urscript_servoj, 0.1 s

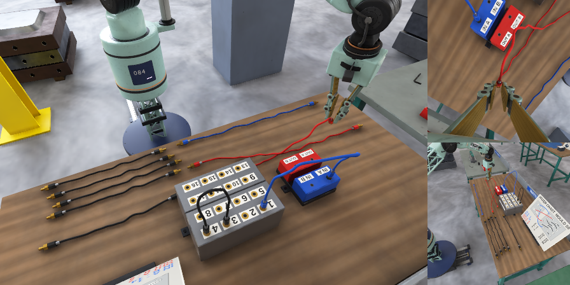R joints -28 60 56 5 64 92, 922 511 146, -3 6 -100, -91 -41 0, 16. Torso joints 153. Base. Camera 1355 -116 721, -63 26 -73, 41 91 -3
servoj([-0.4969, 1.0443, 0.9778, 0.0794, 1.1177, 1.6081])
rq_move(231)
set_torso([0.153])
set_base([0.000, 0.000, 0.0000])

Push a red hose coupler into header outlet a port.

servoj([-0.5456, 1.0625, 0.9480, -0.2749, 1.1665, 1.7350])
rq_move(255)
set_base([0.000, 0.000, 0.0001])
